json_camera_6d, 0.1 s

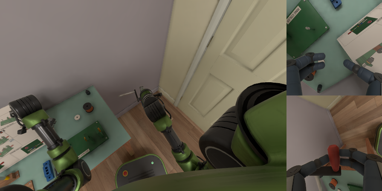R -1 17 750, -15 7 99, 27 96 -3, 17, tips 0 -17 129, 12 17 129, -12 17 128. L -528 158 663, -1 55 84, -99 -9 4, 40, tips 0 29 129, 12 -28 131, -12 -28 131. Base. Camera 792, 0 -54 -84
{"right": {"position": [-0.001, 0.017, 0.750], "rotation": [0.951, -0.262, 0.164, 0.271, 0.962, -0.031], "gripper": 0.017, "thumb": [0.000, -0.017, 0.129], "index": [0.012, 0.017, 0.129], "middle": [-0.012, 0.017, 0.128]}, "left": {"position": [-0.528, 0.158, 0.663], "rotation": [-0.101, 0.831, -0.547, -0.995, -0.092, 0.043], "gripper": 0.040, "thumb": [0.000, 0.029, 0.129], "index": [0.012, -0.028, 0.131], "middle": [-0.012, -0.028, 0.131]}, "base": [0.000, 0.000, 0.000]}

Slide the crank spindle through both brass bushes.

{"right": {"position": [-0.001, 0.017, 0.749], "rotation": [0.951, -0.262, 0.165, 0.270, 0.962, -0.029], "gripper": 0.003, "thumb": [0.000, 0.001, 0.117], "index": [0.012, 0.003, 0.122], "middle": [-0.012, 0.003, 0.121]}, "left": {"position": [-0.489, 0.102, 0.716], "rotation": [-0.031, 0.837, -0.547, -0.999, -0.036, 0.002], "gripper": 0.040, "thumb": [0.000, 0.029, 0.129], "index": [0.012, -0.028, 0.131], "middle": [-0.012, -0.028, 0.130]}, "base": [0.000, 0.000, 0.000]}
